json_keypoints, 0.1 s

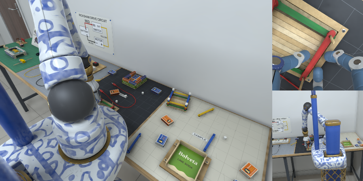R 284 266 28, -1 -7 -100, -1 100 -7, 28, tips 0 -23 147, 18 11 146, -18 11 146. Base. Camera -82 -321 614, 62 50 -61, 62 -78 0
{"arm": {"points": [285.2, 274.3, 148.2, 284.7, 242.1, 30.1, 284.2, 289.7, 26.8], "thumb": [0.0, -23.5, 147.0], "index": [17.9, 11.2, 146.3], "middle": [-17.9, 11.0, 146.1]}, "base": [0.0, 0.0, 0.000]}

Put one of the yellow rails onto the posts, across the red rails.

{"arm": {"points": [285.2, 274.5, 148.4, 284.7, 241.3, 30.4, 284.2, 291.0, 27.0], "thumb": [0.0, -23.2, 147.0], "index": [19.5, 12.0, 146.5], "middle": [-19.4, 11.8, 146.9]}}
